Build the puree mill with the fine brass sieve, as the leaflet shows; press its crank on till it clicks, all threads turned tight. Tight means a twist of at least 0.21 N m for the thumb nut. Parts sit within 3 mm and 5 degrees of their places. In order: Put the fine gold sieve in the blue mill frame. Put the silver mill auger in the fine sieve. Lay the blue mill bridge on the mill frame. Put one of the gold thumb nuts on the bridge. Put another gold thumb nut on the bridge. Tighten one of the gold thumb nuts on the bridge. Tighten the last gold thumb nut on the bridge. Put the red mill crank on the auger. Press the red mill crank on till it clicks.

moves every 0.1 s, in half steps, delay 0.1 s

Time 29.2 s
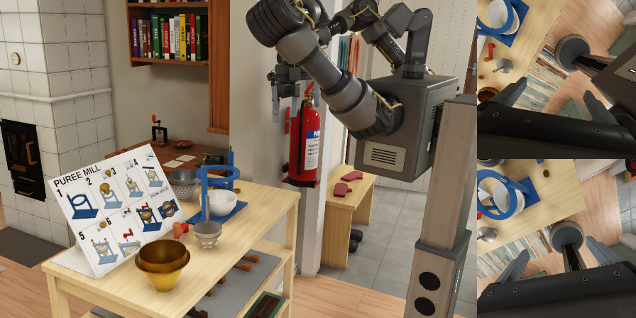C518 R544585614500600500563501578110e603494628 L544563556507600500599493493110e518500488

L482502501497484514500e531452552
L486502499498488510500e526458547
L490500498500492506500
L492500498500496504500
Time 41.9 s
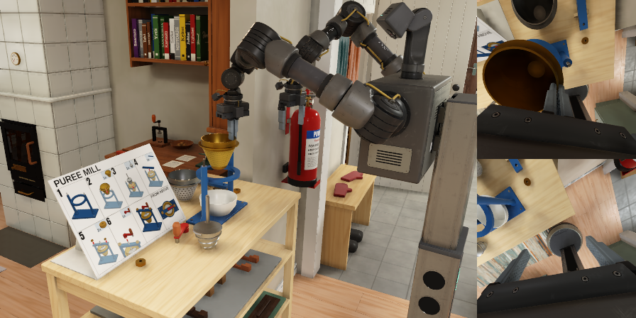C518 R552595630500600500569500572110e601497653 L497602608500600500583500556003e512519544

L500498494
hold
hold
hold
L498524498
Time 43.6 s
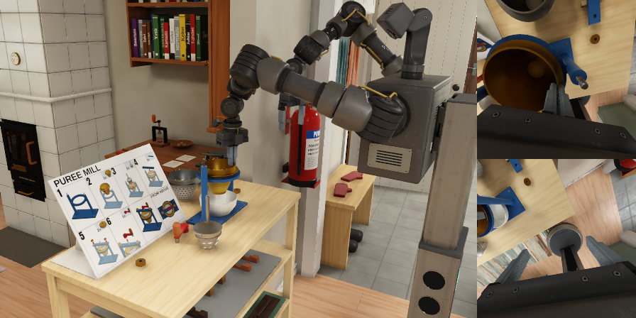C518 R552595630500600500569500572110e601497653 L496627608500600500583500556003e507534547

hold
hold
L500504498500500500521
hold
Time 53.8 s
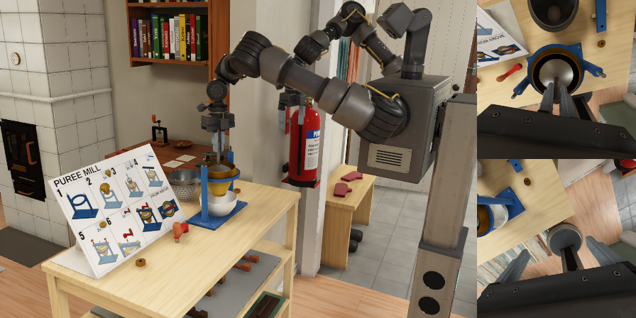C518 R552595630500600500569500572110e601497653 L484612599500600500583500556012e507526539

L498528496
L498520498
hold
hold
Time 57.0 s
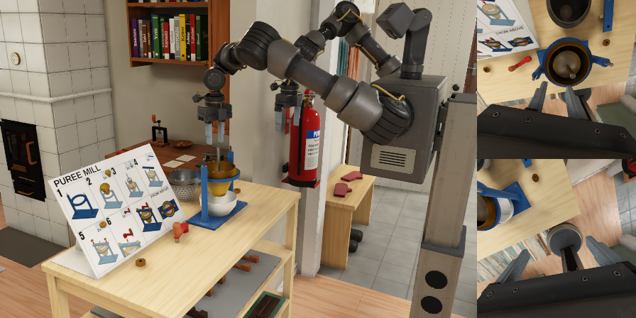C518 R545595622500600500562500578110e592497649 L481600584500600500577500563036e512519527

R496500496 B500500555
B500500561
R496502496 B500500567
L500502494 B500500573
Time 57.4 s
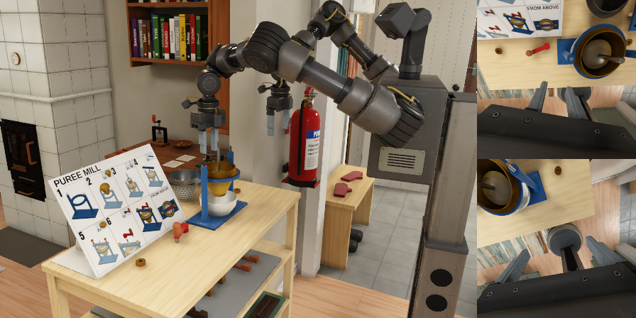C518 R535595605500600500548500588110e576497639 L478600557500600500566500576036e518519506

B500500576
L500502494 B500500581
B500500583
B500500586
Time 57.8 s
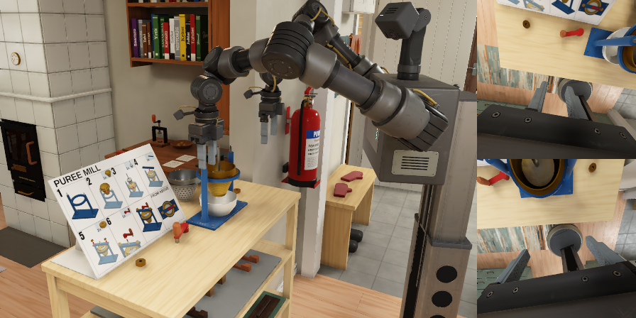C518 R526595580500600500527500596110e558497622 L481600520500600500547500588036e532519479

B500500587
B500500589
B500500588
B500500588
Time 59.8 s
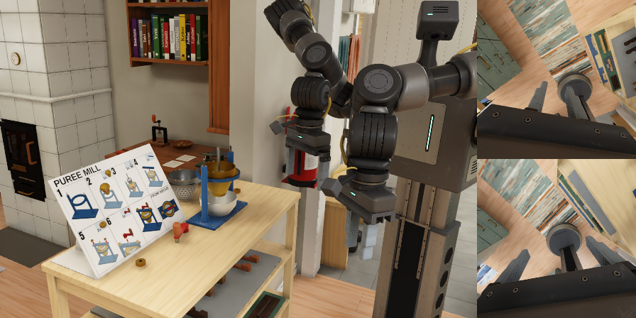C518 R542595489500600500448500585110e529499544 L555600415499600500468500595036e612520428

B533499499
B545500501
B554500503
B561500502
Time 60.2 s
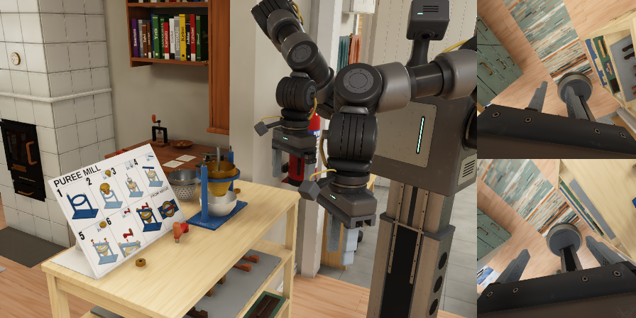C518 R529595478500600500448500586110e516499533 L542600404499600500468500595036e599520417

B565500500
B567500501
R498502500 B566500500
B561500499
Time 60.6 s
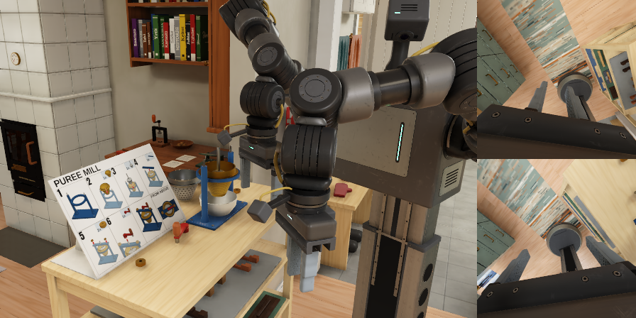C518 R507595460500600500449500586110e496498516 L520600386500600500468500595036e580520399

B555500499
B545500500
B534500500
B521500499
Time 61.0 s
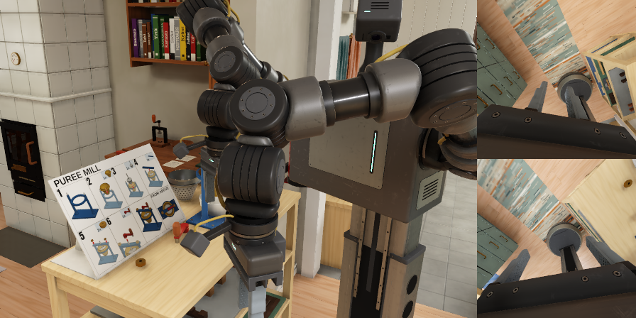C518 R491596445501600501449500586110e482497505 L504602371501600501469500595036e568518385

B510500499
B501500494
B499500485
B499500473
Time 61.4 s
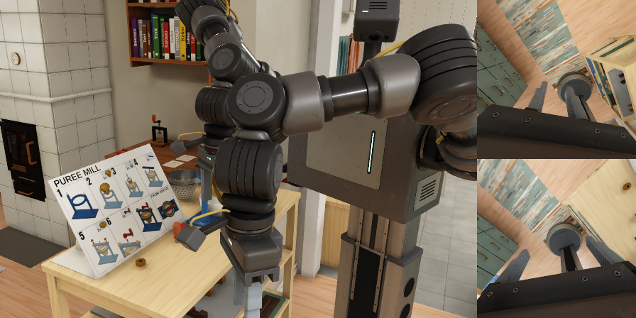C518 R492594448500600500450500586110e480497504 L504599374499600500470500595036e564518384

L486510495500502498500 B501500462
R486508499 B501500453
B501500445
B499500438
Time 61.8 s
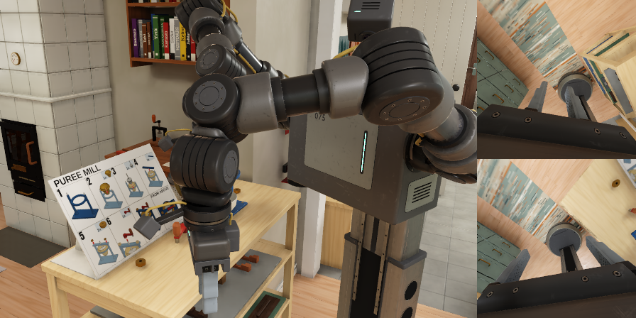C518 R484596456500600501459500591110e479497513 L487601382500600500481500598036e552519387

L506496506 B499500431
B499500426
R498502500500502500500 L496504500 B500500421
B500500418
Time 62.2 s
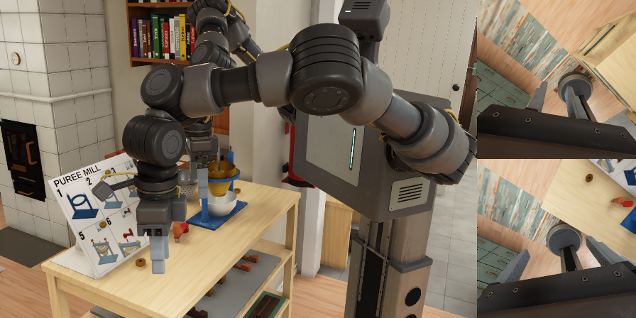C518 R476595483500600500481500598110e484497540 L462600409500600500503500600036e524519400

B500500416
B500500415
B500500414
B500500416
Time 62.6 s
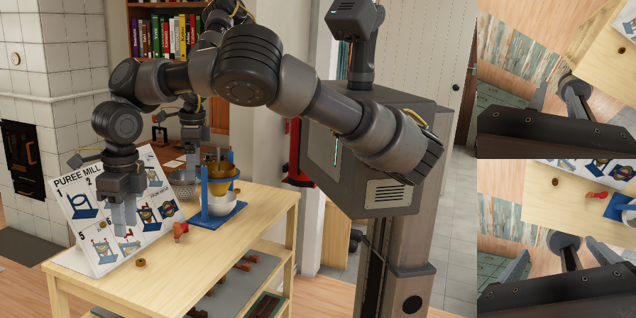C518 R472595507500600500503500600110e491497559 L443600438500600500524500597036e505519414

B500500421
B500500425
B500500431
B500500437
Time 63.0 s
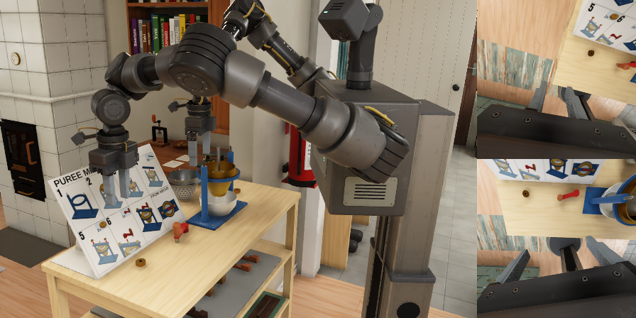C518 R475595536500600500527500596110e509497584 L430600476500600500547500588036e482519441

B500500446
B499500454
R500502496 L500502496 B499500464
B500500474
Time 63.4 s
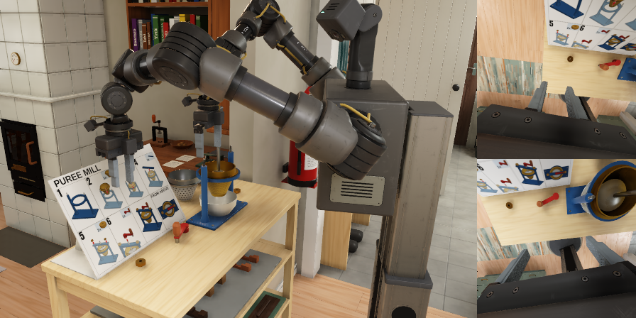C518 R481595551500600500540500592110e520497594 L428600498500600500559500581036e474519456

L500502494 B500500484
R498502496500498500500 L500502494
hold
hold
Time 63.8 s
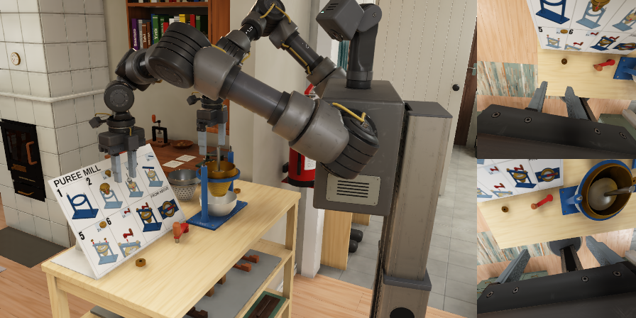C518 R482595554500600500542500591110e522497596 L428600502500600500561500579036e472519459

hold
hold
hold
R497504524500520500460
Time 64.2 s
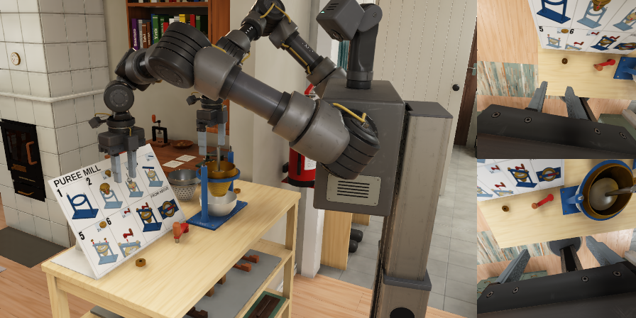C518 R482595554500600500542500591110e522497596 L428600502500600500561500579036e472519459

R494508550500542500460
R490512584500568500460
R487514607500584500460
R486516619500596500500
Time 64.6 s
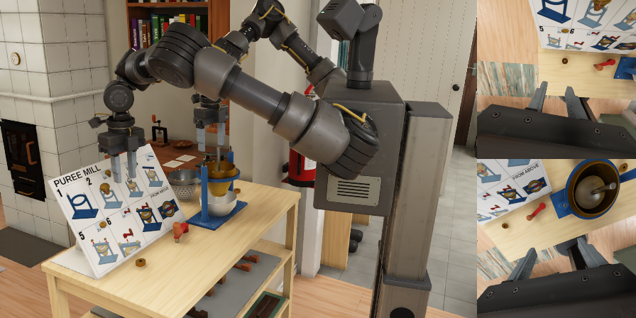C518 R480596564500600500567500574073e523499602 L428600502500600500561500579036e472519459

R484516623500600500500e515538593
R484516621500600500500e518542589
R484516621500600500500e516552589
R484516621502600500500e518546577
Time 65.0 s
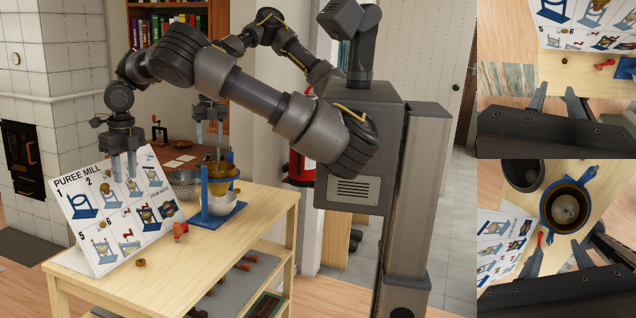C518 R477599587500600499598500518055e525506619 L428600502500600500561500579036e472519459

R486518621502598500500
R486528619502598500500
R486538617502596500500
R485552609502590500500
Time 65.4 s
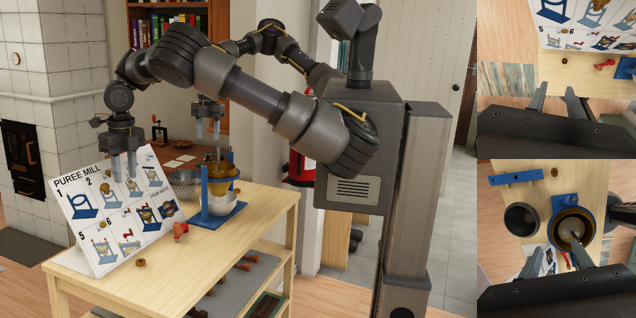C518 R474604612500600500586500449055e529517635 L428600502500600500561500579036e472518459

R485566603502586500500
R487576597500582500500
R487580595500578500500
R487582593500576502500
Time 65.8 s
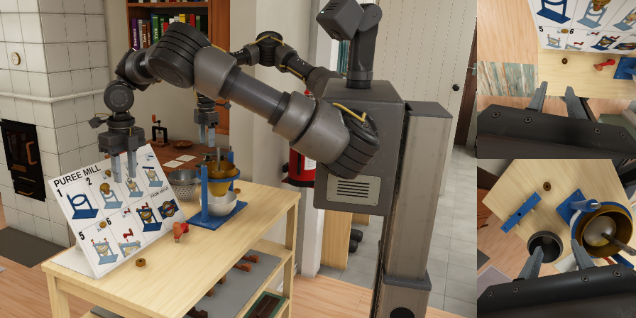C518 R471616632501600499546499411055e529529642 L428600502500600500561500579036e472518459

R487582593502576502500
R487582591502576502500
R487582593502576500500
R487582591502574500500
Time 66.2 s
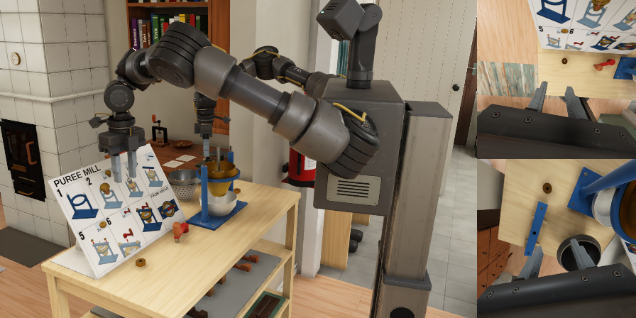C518 R469632649500600500498500400055e527542646 L428600502500600500561500579036e472518459

R488584587502572500500
R488586574500562502500
R491586556500548502500
R492574534500528502500
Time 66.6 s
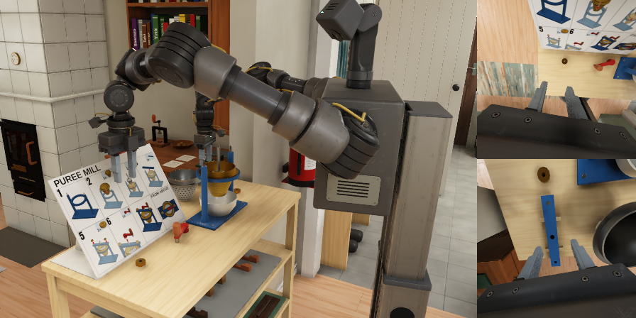C518 R468648664500600499457500410055e522557644 L428600502500600500561500579036e472518459

R495556514502512500500
R496532502e490530492
R498516498e496520496
R498506500500500502500
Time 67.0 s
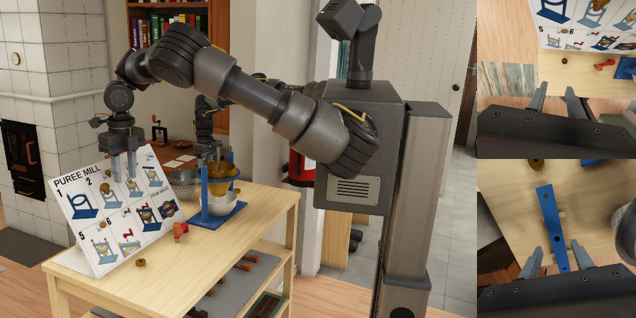C518 R467655666500600500452500412055e520565642 L428600502500600500561500579036e472519459

hold
hold
hold
R500500498
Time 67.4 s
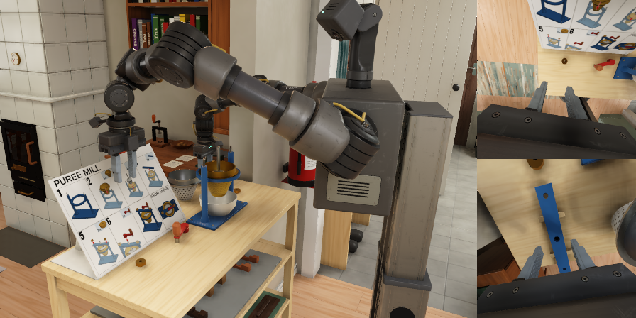C518 R467655666500600500452500412055e520565643 L428600502500600500561500579036e472518459

hold
hold
R500502500
R500514500500500500490
R500534498
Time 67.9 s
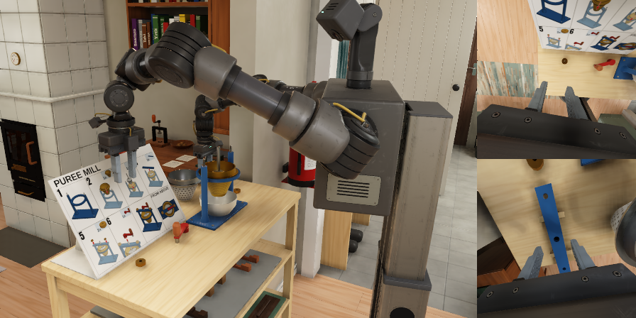C518 R467655666500600500452500412055e521565643 L428600502500600500561500579036e472518459

R500550498
R500554498
R500550500
R500546498
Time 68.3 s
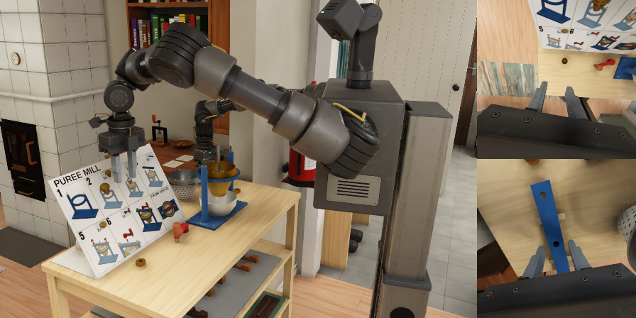C518 R467664666500600500452500412045e519572640 L428600502500600500561500579036e472518459

R500534500
R500518500
hold
hold
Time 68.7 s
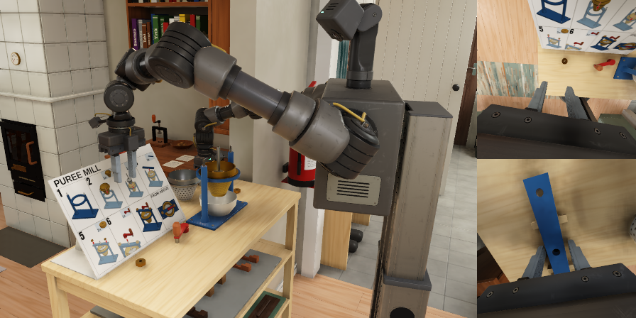C518 R467669666500600500452500412045e518575639 L428600502500600500561500579036e472518459

R500502500500498500460
R500502500500500498460
R500502500500500498460
R498502500500500500460
hold
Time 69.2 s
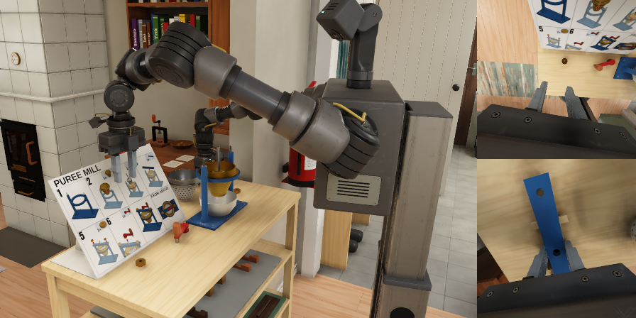C518 R467669666501600500452500412032e517576638 L428600502500600500561500579036e472518459

hold
R500502500
hold
hold
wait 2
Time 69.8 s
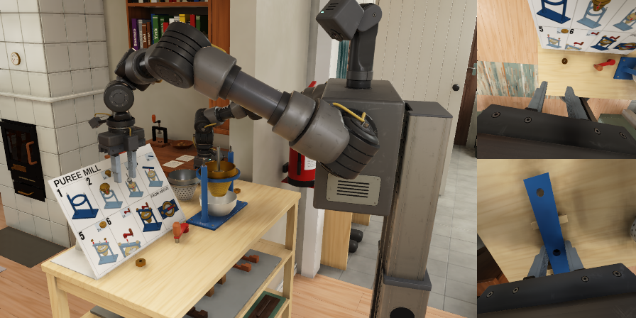C518 R467669666500600500452500412032e518575638 L428600502500600500561500579036e472518459

hold
hold
R502502502
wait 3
R500476498500498500500
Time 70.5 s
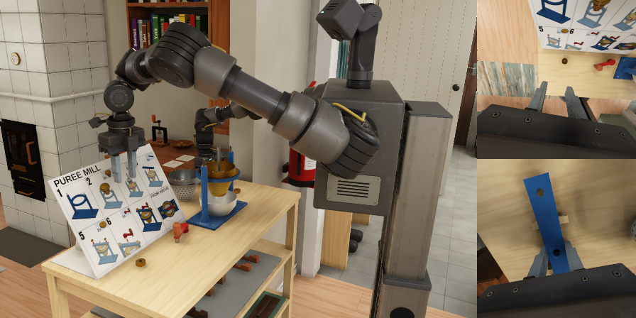C518 R467669666500600500452500412032e518575639 L428600502500600500561500579036e472518459

R502446490500492500500
R507416472500480500500
R514402451500466500500
R517398433500456500500
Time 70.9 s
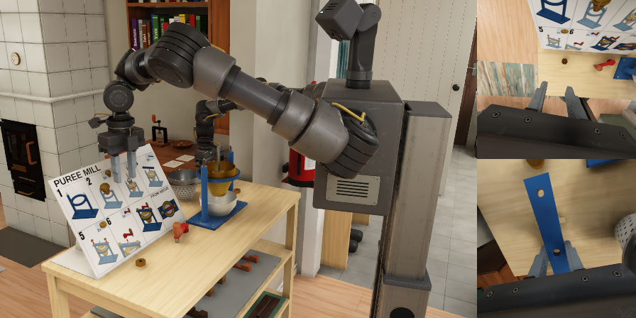C518 R468656661500600500462500407032e523564645 L427600502500600500561500579036e472518459

R520402423500450500500
R520406419500446500500
R520410419498446498500
R522410417498446498500
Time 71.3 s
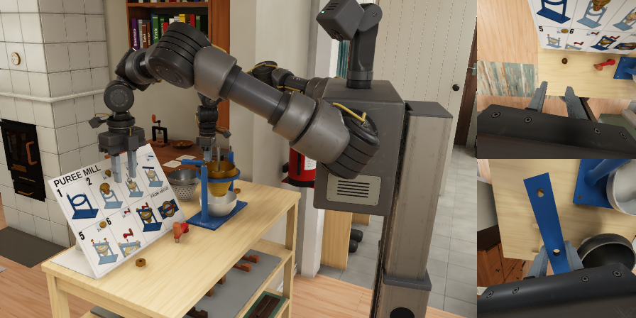C518 R472638647500600501495501400032e530549650 L428600502500600500561500579036e472518459

R522410415498444498500
R522410417500444500500e511418485
R522410415500442500500e509410476
R522414413500444498500e507416472
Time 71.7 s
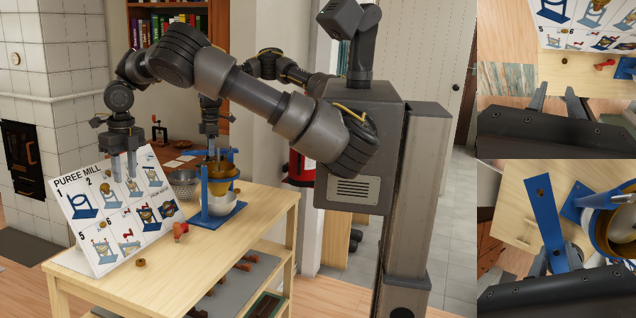C518 R476621632499600501531501405032e532535648 L428600502500600500561500579036e472518459

R523416409498442498500e506418466
R523422405498438498500e504416458
R525430401498434498500e502422456
R527442399500432498500e498438458
